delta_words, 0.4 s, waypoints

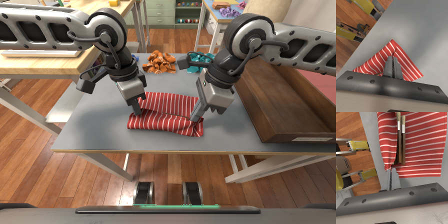R 78 286 202, -26 96 -12, 3 14 99, 2. L -98 292 230, 4 99 -10, -52 10 84, 2. Base. Head 0 53. Camera 352, 0 80 61, 100 0 0

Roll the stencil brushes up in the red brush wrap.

R right 5 down 2 away 28 tipnear 7 ccw 1 open 3 L left 2 up 3 away 20 tipnear 6 ccw 6 tipright 1 open 3 B500500500
